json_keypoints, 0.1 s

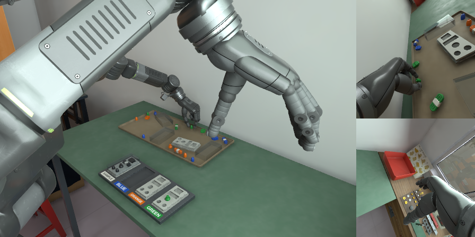R 580 -179 472, 0 0 -100, 100 0 0, 96, tips 15 -12 123, 21 106 124, 4 106 125, -13 107 122, -28 104 102. L 401 671 23, 5 -2 -100, -95 32 -5, 6, tips 15 -31 125, 16 -62 126, 6 -43 74, -10 -40 66, -22 -39 60. Base. Camera 529 -522 661, -14 88 -45, 99 14 -3
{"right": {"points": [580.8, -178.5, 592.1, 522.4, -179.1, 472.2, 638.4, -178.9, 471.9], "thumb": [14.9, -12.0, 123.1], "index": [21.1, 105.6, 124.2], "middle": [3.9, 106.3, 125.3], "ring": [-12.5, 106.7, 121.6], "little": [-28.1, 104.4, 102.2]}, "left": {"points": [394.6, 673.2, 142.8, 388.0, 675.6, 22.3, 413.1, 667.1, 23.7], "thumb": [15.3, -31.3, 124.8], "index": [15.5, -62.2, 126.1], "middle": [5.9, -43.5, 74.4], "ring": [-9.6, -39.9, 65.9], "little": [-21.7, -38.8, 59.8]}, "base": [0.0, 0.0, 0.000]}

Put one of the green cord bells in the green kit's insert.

{"right": {"points": [580.6, -178.5, 592.1, 522.3, -179.1, 472.3, 638.3, -178.9, 472.0]}, "left": {"points": [394.5, 673.2, 142.9, 391.0, 674.5, 22.5, 409.9, 668.1, 23.5], "thumb": [15.3, -36.7, 124.7], "index": [16.5, -55.4, 126.0], "middle": [5.8, -43.5, 74.6], "ring": [-9.5, -39.9, 65.9], "little": [-21.6, -38.8, 59.9]}, "base": [-0.2, 0.0, 0.000]}
